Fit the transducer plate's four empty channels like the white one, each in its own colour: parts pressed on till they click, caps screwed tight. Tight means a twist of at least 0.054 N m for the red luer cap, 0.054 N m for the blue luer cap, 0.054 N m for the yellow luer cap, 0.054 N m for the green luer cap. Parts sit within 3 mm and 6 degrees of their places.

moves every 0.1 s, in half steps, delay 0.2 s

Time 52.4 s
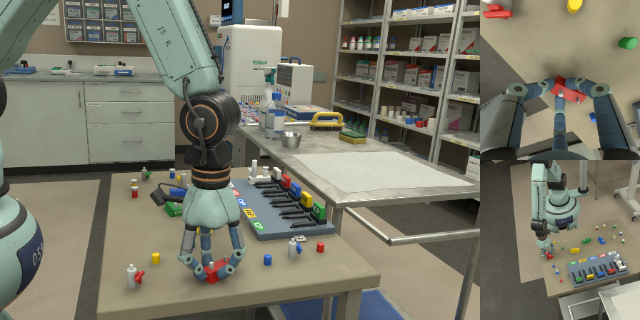C516 R490588394501600500571499570022t500482646i516509646m483510646e443453406

R500480503
R501462513500502500500
R506462547500508500500
R510472584500514500500
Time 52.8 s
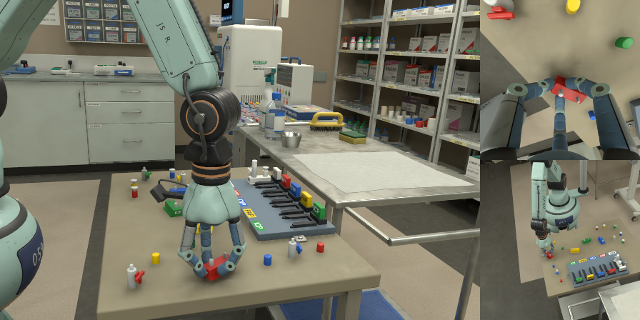C516 R490585394501600500572499570022t500482646i517509646m483510646e442452406

R517484608500518500500
R515496618503518500500
R513500619503518500500t500507497i490496496m509495496
R515500621501520499500i489495495m510495495
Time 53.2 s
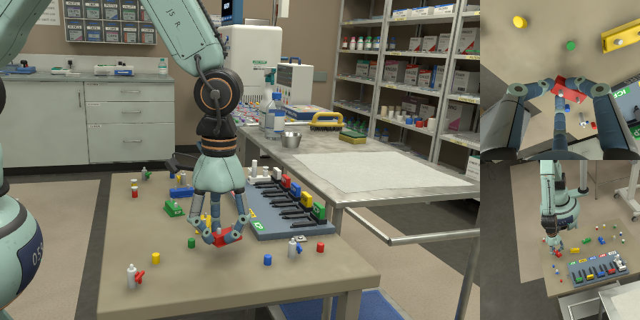C516 R493580413501600500579500562022t500482646i517509646m483510646e439449414

R516500619500520500500t500508497m511494495
R516500619503520500500
R516500619503520500500
R515500621503520500500
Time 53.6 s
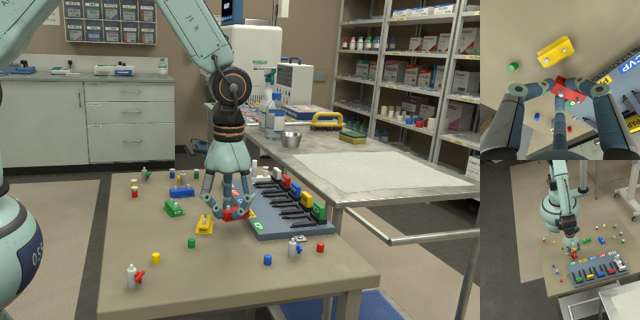C516 R496580439501600500587500550022t500482646i516509646m483510646e440451426

R515500621501518499500
R513502616501518499500
R514500611503518500500t500506497i491496496m509495496
R514502597503516500500t500505498i492496497m508496497
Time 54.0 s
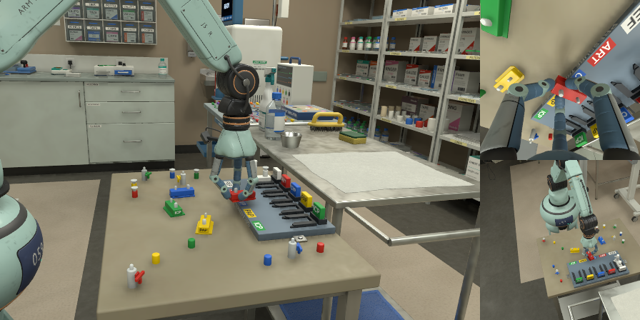C516 R500580465501600500593499537021t500482646i516509646m483510646e442456438

R509510565501510499500t500506498i491496496m509495496
R505518534500506500500t500505498i492496497m509496496
R501512513i492497497m508496497
hold
